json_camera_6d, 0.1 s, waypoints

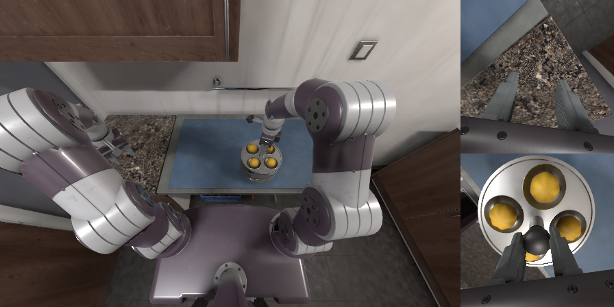R 152 -26 685, 0 53 85, 37 -79 49, 33. L -426 11 617, -5 48 88, -75 56 -36, 50. Base. Head 0 57. Camera 1660, 0 -54 -84
{"right": {"position": [0.152, -0.026, 0.685], "rotation": [-0.929, -0.314, 0.197, 0.371, -0.788, 0.491], "gripper": 0.033}, "left": {"position": [-0.426, 0.011, 0.617], "rotation": [0.664, 0.671, -0.329, -0.745, 0.564, -0.355], "gripper": 0.050}, "base": [0.000, 0.000, 0.000], "head": [0.002, 1.002]}

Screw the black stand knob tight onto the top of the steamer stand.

{"right": {"position": [0.151, -0.022, 0.689], "rotation": [-0.864, -0.424, 0.273, 0.504, -0.729, 0.463], "gripper": 0.000}, "left": {"position": [-0.425, 0.011, 0.617], "rotation": [0.664, 0.671, -0.329, -0.746, 0.563, -0.356], "gripper": 0.050}, "base": [0.000, 0.000, 0.000], "head": [0.005, 1.002]}
